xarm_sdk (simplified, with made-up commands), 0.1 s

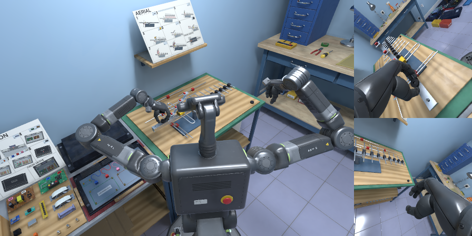R 354 -365 1126, 10 -1 -99, 99 -10 10, 28, tips 15 25 124, 24 68 125, 7 68 125, -10 40 66, -21 39 60. L 450 185 961, -1 1 -100, -33 94 1, 26, tips 15 -26 124, 24 -67 125, 6 -67 126, -10 -42 56, -22 -42 51. Base. Camera -435 109 1739, 75 -1 -66, -6 -100 -6
right.set_servo_cartesian([354.5, -364.8, 1125.8, 174.0, -0.3, 84.2])
right.set_gripper_position(248)
right.move_thumb(15.2, 24.9, 124.5)
right.move_index(23.7, 67.7, 125.0)
right.move_middle(6.6, 68.2, 125.1)
right.move_ring(-9.7, 40.1, 65.9)
right.move_little(-21.3, 39.2, 59.6)
left.set_servo_cartesian([450.4, 185.2, 960.7, 179.4, -0.2, -160.8])
left.set_gripper_position(231)
left.move_thumb(14.5, -25.7, 124.4)
left.move_index(24.1, -66.5, 124.9)
left.move_middle(6.2, -67.0, 125.6)
left.move_ring(-9.8, -42.1, 55.8)
left.move_little(-22.0, -41.7, 50.6)
base.move(0.0, 0.0, 0.0)

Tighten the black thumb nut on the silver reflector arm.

right.set_servo_cartesian([354.9, -364.9, 1125.4, 174.1, -0.3, 84.1])
right.set_gripper_position(246)
right.move_thumb(15.0, 24.7, 123.8)
right.move_index(23.7, 67.8, 125.0)
right.move_middle(6.6, 68.3, 125.1)
right.move_ring(-9.7, 40.1, 66.0)
right.move_little(-21.0, 39.2, 60.1)
left.set_servo_cartesian([450.8, 184.9, 961.2, 179.7, 0.4, -136.3])
left.set_gripper_position(289)
left.move_thumb(14.9, -22.5, 124.5)
left.move_index(24.1, -69.3, 125.1)
left.move_middle(6.3, -69.6, 125.5)
left.move_ring(-9.8, -40.1, 60.4)
left.move_little(-21.0, -39.7, 54.1)
base.move(0.1, -0.1, 0.0)
